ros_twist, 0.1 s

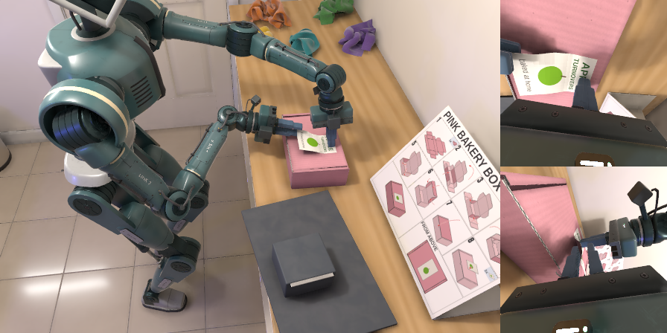R 525 38 109, 98 0 -18, 18 1 98, 16. L 626 9 89, 12 -12 -99, 99 13 10, 0. Base. Camera 463 -836 917, -6 67 -74, 100 6 -3

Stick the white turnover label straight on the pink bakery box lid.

right_twist: {linear: {x: 0.000, y: 0.000, z: 0.000}, angular: {x: 0.00, y: 0.00, z: 0.00}}
right_gripper: {position: 0.016}
left_twist: {linear: {x: 0.000, y: 0.000, z: 0.000}, angular: {x: 0.00, y: 0.00, z: 0.00}}
left_gripper: {position: 0.001}
cmd_vel: {linear: {x: 0.000, y: 0.000}, angular: {z: 0.00}}
